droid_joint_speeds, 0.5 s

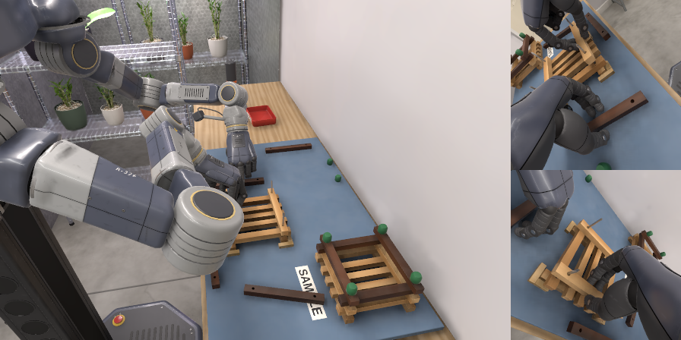R joints 11 65 -99 109 28 -107 92, 392 -23 78, 0 -21 -98, 100 -3 0, 12, tips 15 33 124, 23 59 125, 6 60 125, -10 43 56, -22 42 51. L joints 54 50 -82 89 82 -77 -62, 433 128 35, -1 0 -100, 1 100 0, 28, tips 15 -25 125, 24 -68 126, 6 -68 125, -10 -41 66, -21 -39 59. Torso joints 655. Base. Camera 373 -596 586, 13 80 -58, 98 -18 -3

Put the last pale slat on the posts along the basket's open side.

[0.01, -0.03, -0.09, -0.05, -0.04, 0.08, 0.04, 0.81, 0.000, -0.030, 0.007, 0.003, 0.019, 0.005, 0.001, 0.017, 0.004, 0.000, 0.000, 0.000, 0.000, 0.000, 0.000, 0.00, -0.01, 0.00, -0.01, 0.00, 0.00, -0.01, 1.00, 0.002, -0.019, 0.000, 0.000, 0.026, 0.000, 0.000, 0.017, 0.000, 0.000, 0.000, 0.000, 0.000, 0.000, 0.000, -0.002, 0.000, 0.000, 0.000]
